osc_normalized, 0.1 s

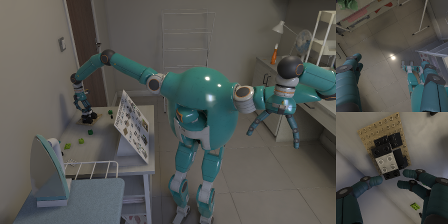R 124 -794 846, 2 1 -100, 5 100 1, 33, tips 0 -27 129, 12 29 131, -12 17 128. L 359 379 1152, 22 0 -97, 0 -100 0, 126, tips 0 75 145, 12 -74 147, -12 -74 147. Base. Camera 1090 358 1618, -77 -40 -49, -45 89 -1

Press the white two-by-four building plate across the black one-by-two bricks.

[0.075, 0.053, 0.026, -0.001, 0.001, 0.049, 0.31, 0.000, 0.000, 0.000, 0.000, -0.009, 0.000, 0.000, 0.006, 0.003, 0.000, 0.000, 0.000, 0.000, 0.000, 0.000, -1.00, 0.000, 0.000, 0.000, 0.000, 0.000, 0.000, 0.000, 0.000, 0.000, 0.000, 0.000, 0.000]
